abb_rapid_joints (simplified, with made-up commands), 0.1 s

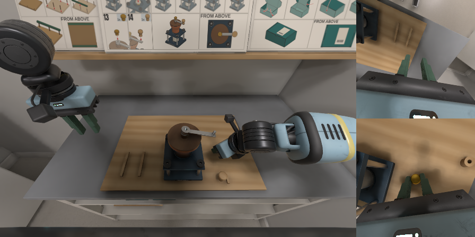R joints 111 51 -106 128 56 -62 -123, 451 -161 893, 38 21 -90, 49 -87 0, 24. L joints 150 55 -114 121 112 -86 69, 407 253 1073, 0 -1 -100, -14 99 -1, 29. Torso joints 437. Base. Head 0 46. Camera 178 0 1349, 70 0 -72, 0 -100 0
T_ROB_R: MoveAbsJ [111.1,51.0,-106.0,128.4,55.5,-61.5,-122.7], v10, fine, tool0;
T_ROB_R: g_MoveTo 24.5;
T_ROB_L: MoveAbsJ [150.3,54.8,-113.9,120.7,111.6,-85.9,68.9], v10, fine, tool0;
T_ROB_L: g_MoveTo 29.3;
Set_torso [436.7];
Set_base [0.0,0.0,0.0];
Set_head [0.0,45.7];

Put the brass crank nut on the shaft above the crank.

T_ROB_R: MoveAbsJ [115.7,54.0,-103.3,131.8,61.5,-65.5,-122.4], v200, fine, tool0;
T_ROB_R: g_MoveTo 0.0;
T_ROB_L: MoveAbsJ [150.3,54.8,-113.8,120.8,111.6,-85.9,69.0], v10, fine, tool0;
Set_base [0.0,-0.1,0.0];
Set_head [0.0,45.6];
